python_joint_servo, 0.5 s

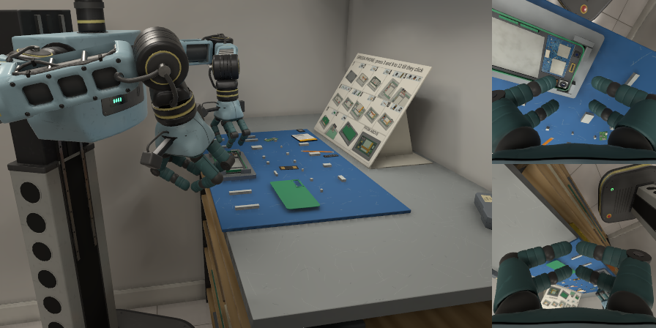R joints 77 84 -66 112 108 -88 -141, 418 -320 139, 7 33 -94, -98 19 0, 4, tips 19 -10 109, 19 10 109, -19 9 109, -19 -10 109. L joints 88 67 -94 141 -96 89 -151, 319 199 45, 2 3 -100, -70 71 1, 40, tips 19 28 113, 19 -28 113, -19 -28 113, -19 28 113. Torso joints 651. Base. Camera 651 -918 401, -23 91 -33, 97 24 -1
right.servo_j([1.352, 1.474, -1.160, 1.954, 1.892, -1.534, -2.452])
right.gripper.move(0.004)
right.move_thumb(0.019, -0.010, 0.109)
right.move_index(0.019, 0.010, 0.109)
right.move_middle(-0.019, 0.009, 0.109)
right.move_ring(-0.019, -0.010, 0.109)
left.servo_j([1.537, 1.168, -1.637, 2.463, -1.682, 1.548, -2.632])
left.gripper.move(0.040)
left.move_thumb(0.019, 0.028, 0.113)
left.move_index(0.019, -0.028, 0.113)
left.move_middle(-0.019, -0.028, 0.113)
left.move_ring(-0.019, 0.028, 0.113)
torso.move(0.651)
base.move(0.000, 0.000, 0.000)

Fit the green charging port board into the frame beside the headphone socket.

right.move_index(0.019, 0.011, 0.109)
right.move_middle(-0.019, 0.010, 0.109)
left.servo_j([1.530, 1.308, -1.627, 2.425, -1.709, 1.594, -2.380])
